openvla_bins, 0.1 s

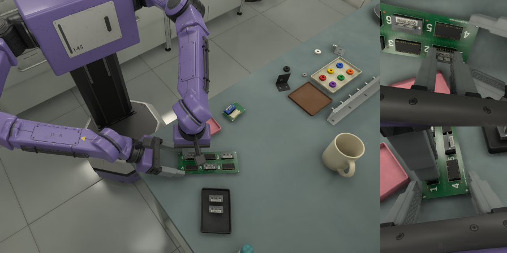R -32 102 822, 87 25 43, 3 84 -54, 69. L 4 77 818, 0 54 84, -100 2 -2, 23. Camera 767, 0 -54 -84

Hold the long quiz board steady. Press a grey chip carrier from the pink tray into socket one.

128 129 128 128 128 128 176 129 130 130 128 128 128 0
